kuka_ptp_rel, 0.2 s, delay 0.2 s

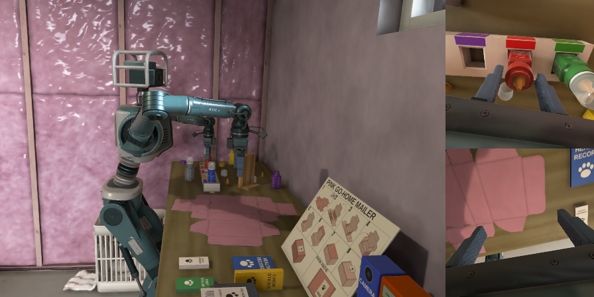R joints -26 122 26 94 118 -84 17, 434 -415 1081, 0 0 -100, 0 -100 0, 110. L joints 40 89 -44 118 -93 86 -158, 347 412 930, 0 0 -100, 12 99 0, 50. Torso joints 391. Base. Camera 283 -1680 1424, 7 98 -21, 100 -6 4

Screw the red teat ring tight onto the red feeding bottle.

L: PTP_REL {A1 -0.40, A2 0.00, A3 0.38, A4 0.08, A5 -0.13, A6 0.01, A7 23.02}
